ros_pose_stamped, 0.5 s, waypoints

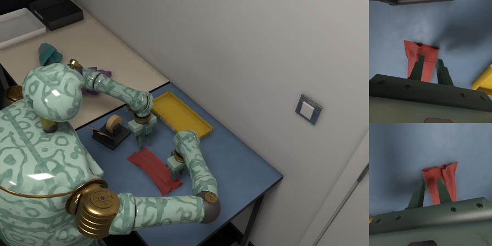R 475 -87 61, -7 9 -99, -100 -1 7, 29. L 464 128 62, -7 -11 -99, 100 2 -7, 29. Base. Camera -96 -734 1282, 46 51 -73, 78 -63 5
right_pose: {position: {x: 0.4753, y: -0.0872, z: 0.0615}, orientation: {x: -0.709, y: 0.703, z: 0.056, w: 0.008}}
right_gripper: {position: 0.0291}
left_pose: {position: {x: 0.4635, y: 0.1275, z: 0.0620}, orientation: {x: 0.698, y: 0.713, z: -0.064, w: 0.016}}
left_gripper: {position: 0.0287}
base: {forward: 0.0000, left: 0.0000, turn_left: 0.000}

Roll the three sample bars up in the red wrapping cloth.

right_pose: {position: {x: 0.4808, y: -0.0863, z: 0.0581}, orientation: {x: -0.709, y: 0.703, z: 0.032, w: 0.031}}
left_pose: {position: {x: 0.4683, y: 0.1270, z: 0.0596}, orientation: {x: 0.699, y: 0.713, z: -0.041, w: 0.040}}
base: {forward: 0.0000, left: -0.0002, turn_left: 0.000}
